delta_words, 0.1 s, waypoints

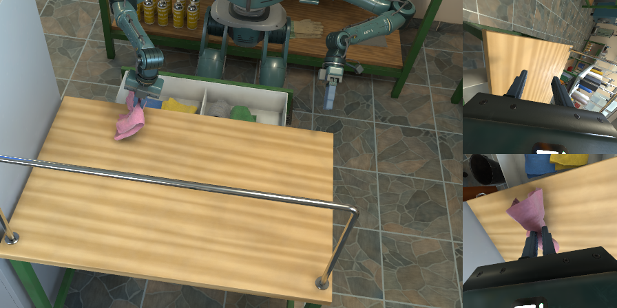R -208 1295 1189, -23 97 3, 97 23 -11, 10. L 399 1253 1181, -10 65 -75, -8 -76 -65, 49. Base. Camera 2210, 6 79 61, 100 -7 0

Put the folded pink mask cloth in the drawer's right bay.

R right 17 down 12 near 4 tipright 1 close 4 L right 0 tipaway 1 B501500500
